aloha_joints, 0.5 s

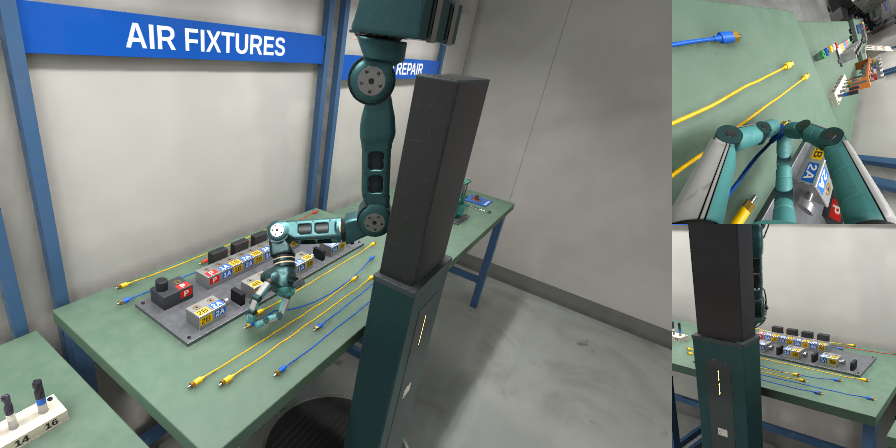R joints -29 -16 93 41 -98 -23, 172 258 57, -5 82 -57, 85 33 41, 8, tips 0 -15 152, 7 4 150, -12 7 152. Torso joints 832. Base. Camera -421 887 730, 48 -78 -41, -82 -57 12
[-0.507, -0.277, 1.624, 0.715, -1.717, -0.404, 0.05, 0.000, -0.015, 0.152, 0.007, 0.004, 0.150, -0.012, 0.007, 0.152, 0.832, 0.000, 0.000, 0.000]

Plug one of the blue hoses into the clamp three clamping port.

[-0.297, -0.271, 1.675, 0.892, -1.854, -0.119, 0.00, 0.000, -0.010, 0.150, 0.006, 0.004, 0.149, -0.007, 0.004, 0.149, 0.832, 0.000, 0.000, 0.000]
